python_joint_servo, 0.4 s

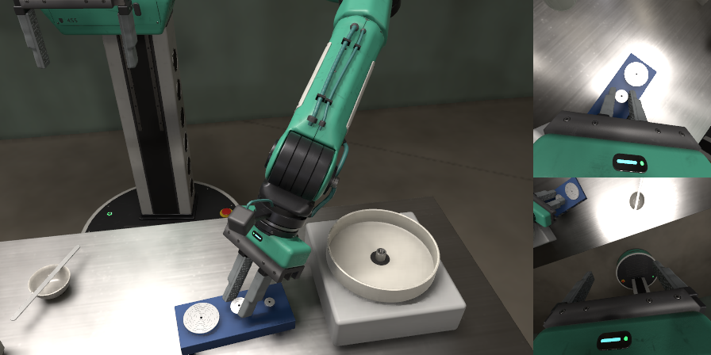R joints 114 2 -99 77 -65 88 -107, 568 105 315, 0 0 -100, 0 -100 0, 110. L joints 88 44 -108 70 114 -44 145, 767 308 46, 32 -39 -86, -76 -65 1, 24. Torso joints 655. Camera 1177 342 589, -78 1 -62, 1 100 0
right.servo_j([1.994, 0.036, -1.722, 1.345, -1.132, 1.542, -1.869])
right.gripper.move(0.110)
left.servo_j([1.536, 0.773, -1.893, 1.214, 1.993, -0.774, 2.536])
left.gripper.move(0.024)
torso.move(0.655)

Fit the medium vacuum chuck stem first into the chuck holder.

right.servo_j([1.994, 0.033, -1.722, 1.340, -1.131, 1.544, -1.872])
left.servo_j([1.525, 0.768, -1.892, 1.205, 1.995, -0.775, 2.529])
left.gripper.move(0.000)
